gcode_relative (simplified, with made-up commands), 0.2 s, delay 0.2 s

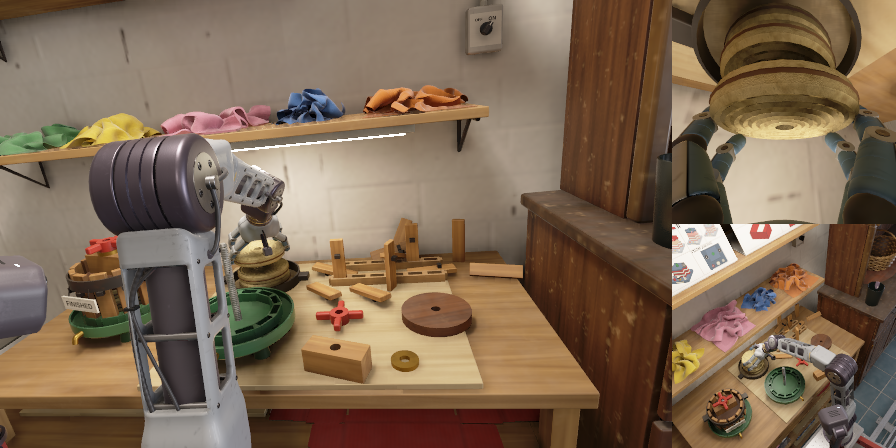R 857 105 113, 60 34 -73, -50 87 0, 126, tips 20 -71 147, 18 71 146, -18 56 148, -18 -54 148. Base. Camera -54 -240 458, 94 14 -31, 11 -99 -11

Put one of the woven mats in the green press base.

G91 G1 X-35.2 Y-2.4 Z30.5 A0.4 B2.1 C0.1 S111.8
